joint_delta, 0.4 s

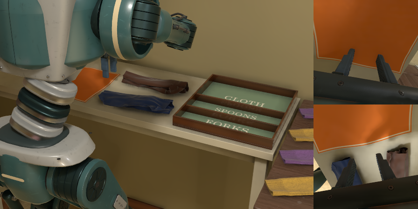R joints 67 4 -82 80 66 -93 -14, 434 52 65, 0 -1 -100, 100 -2 0, 44. L joints 79 55 -100 104 79 -73 -41, 433 264 52, -1 0 -100, -100 2 1, 48. Torso joints 376. Base. Camera -886 -650 719, 82 33 -46, 38 -93 1

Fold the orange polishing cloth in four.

R490432489420482524489500 L494533503484505509451496 B500500500
